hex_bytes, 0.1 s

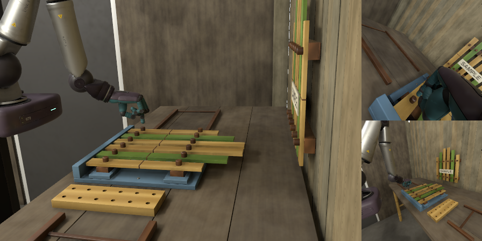R -149 284 1092, 34 94 8, 91 -35 22, 0, tips 21 44 81, 17 50 125, 6 44 74, -10 40 66, -22 39 60. Base. Camera 362, -1 26 97, 100 5 0

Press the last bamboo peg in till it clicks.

8038077EC8CE808802FFF800800800800800800800800800800800800800800800800800800
